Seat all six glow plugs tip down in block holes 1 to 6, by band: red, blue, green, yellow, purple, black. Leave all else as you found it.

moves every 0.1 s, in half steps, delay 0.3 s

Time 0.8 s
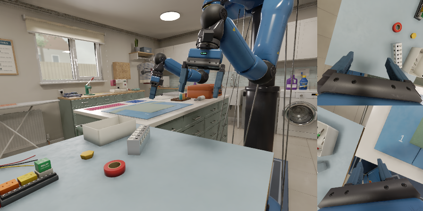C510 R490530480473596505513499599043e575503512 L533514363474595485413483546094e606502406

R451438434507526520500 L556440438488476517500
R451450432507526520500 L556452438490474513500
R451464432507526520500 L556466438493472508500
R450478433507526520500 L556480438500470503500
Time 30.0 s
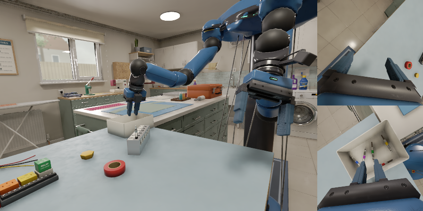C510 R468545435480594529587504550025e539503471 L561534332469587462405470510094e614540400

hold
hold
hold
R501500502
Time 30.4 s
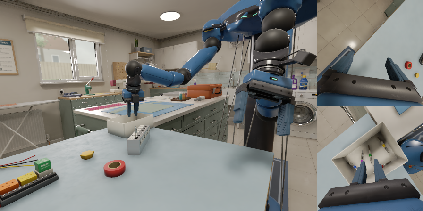C510 R468547438486595527590500545025e537502473 L561534333469587462405470510094e614540400

hold
hold
hold
R500510503500500500492
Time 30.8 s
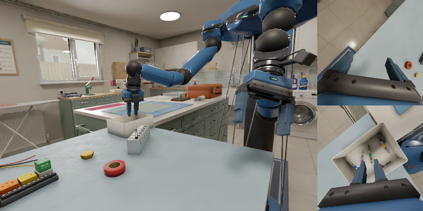C510 R468546438486595527589501545025e537502473 L561534333469587462405470510094e614540400

R500520503
R500536503
R500550500
R500556500
R500554500
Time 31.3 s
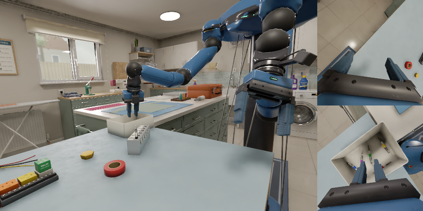C510 R468548439486595527589500545025e537503474 L561534332469587462405470510094e614540400

R500546500500500500500
R500536500
R499524498500498500500
R500516500
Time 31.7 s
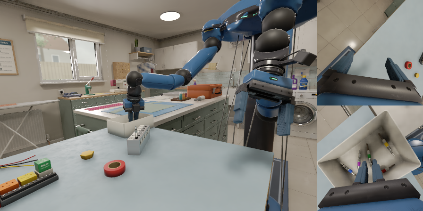C510 R468559439486595527589500545017e538504474 L561534332469587462405470510094e614540400

R500508500
hold
hold
R500502500500500500483
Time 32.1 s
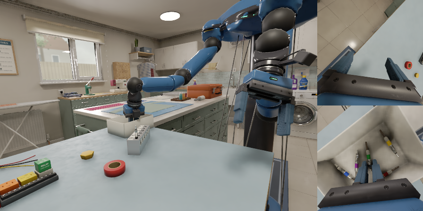C510 R468565439486595528589500545017e537503474 L561534332469587462405470510094e614540400

hold
hold
hold
hold
hold
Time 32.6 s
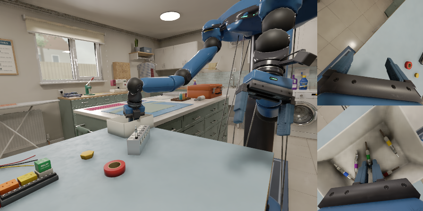C510 R468565439486595528589500545015e538503474 L561534332469587462405470510094e614540400

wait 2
R501494494496502498500
R503482488489504498500
R507462480479508498500
R512448473472510496500
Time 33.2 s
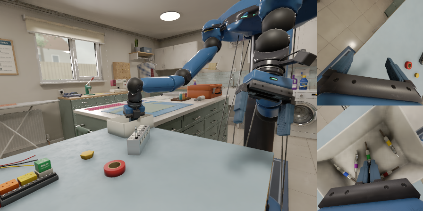C510 R468565439486595527589500545009e538503474 L561534332469587462405470510094e614540400

R513432470469510496500
R513424470468510494500
R510420470468510494500
R512422469468510494500
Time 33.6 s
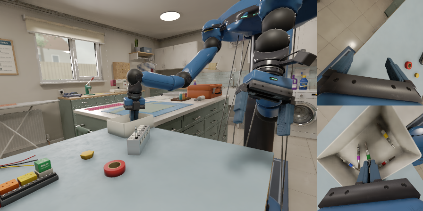C510 R470555434489599511592506539009e539507476 L561534332469587462405470510094e614540400

R512434469466512495500
R513450470466512495500
R513466470468510494500
R512480469468510494500
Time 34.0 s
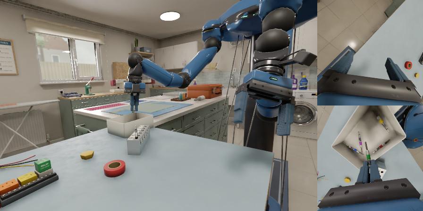C510 R473537427493599487595511530009e538508479 L561534332469587462405470510094e614540400

R512492469466510495500
R512500469468510497500
R512502469468512497500
R513502470466512495500
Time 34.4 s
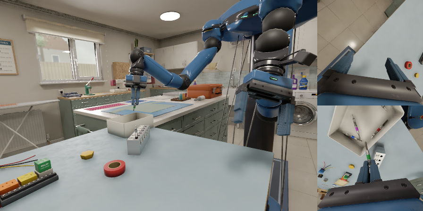C510 R475530420494593464597513519009e538510482 L561534333469587462405470510094e614540400

R513502470466510495500
R513502470468510497500
R513500470468510497500
R512500469466510495500
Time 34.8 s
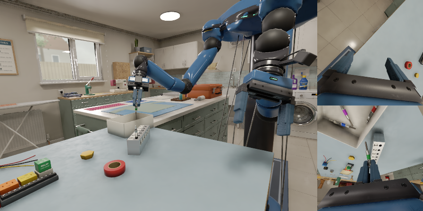C510 R478530414493582443599513507009e542517487 L561534332469587462405470510094e614540400

R510504470466510495500
R511508472466512495500
R513510470466512495500
R513514470468510497500
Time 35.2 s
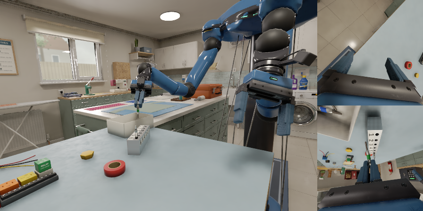C510 R481530407490565425599510496009e548523491 L561534332469587462405470510094e614540400

R513518470468510497500
R512518473468510497500
R510514480476508498500
R504508489486506498500
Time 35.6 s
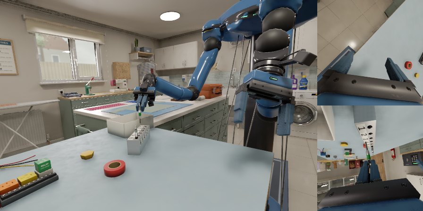C510 R483532400485545412599505486009e555529494 L561534333469587462405470510094e614540400

R502504496
hold
hold
R502508499499500498500
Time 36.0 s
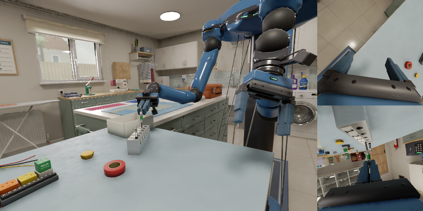C510 R485535396481532407598500480009e560532496 L561534332469587462405470510094e614540400

R502514499499498496500
R502518499499498496500
R500518500
R500524500
R500526500
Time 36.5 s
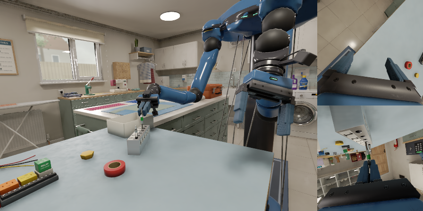C510 R485536396482531407598499480009e560532497 L561534332469587462405470510094e614540400

R500524500
R500526500
R500526500
R500524500
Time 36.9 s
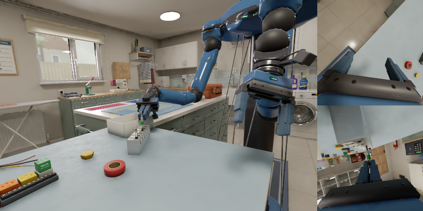C510 R485541396482531407598498481009e560533497 L561534332469587462405470510094e614540400

R500522500
R500520500
R500516500
R500510500
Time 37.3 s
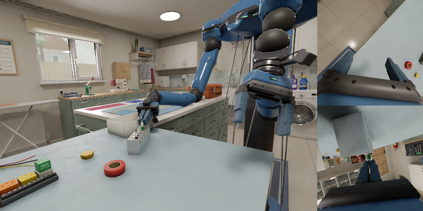C510 R485546396482531407598498481009e561533497 L561534332469587462405470510094e614540400

hold
hold
hold
R500506500502500499510
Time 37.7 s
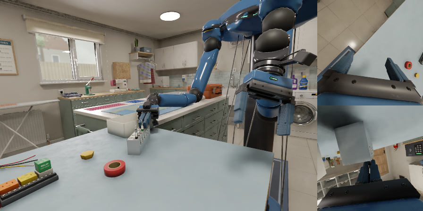C510 R485548396482531407598498481009e561533497 L561534333469587462405470510094e614540400

R500506500500500500507
hold
hold
hold
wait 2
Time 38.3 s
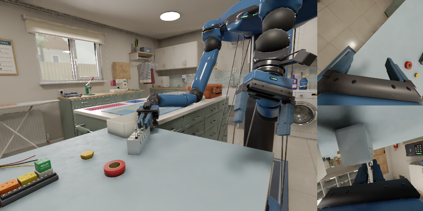C510 R485549396482531407598498480016e561533497 L561534333469587462405470510094e614540400

hold
R500490500
R498474501
R496454505506498501500
